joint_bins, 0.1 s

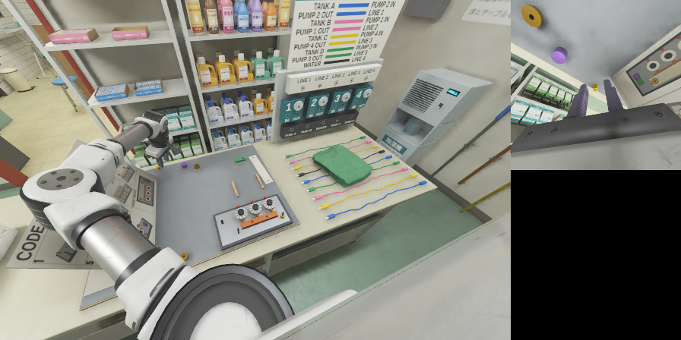R joints -43 100 107 70 92 74 97, 904 159 98, 19 23 -95, -82 57 -2, 30. Torso joints 639. Base. Camera 244 -29 630, 64 -24 -73, -36 -93 0

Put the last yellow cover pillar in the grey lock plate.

135 123 129 106 129 125 146 68 128 128 128 128
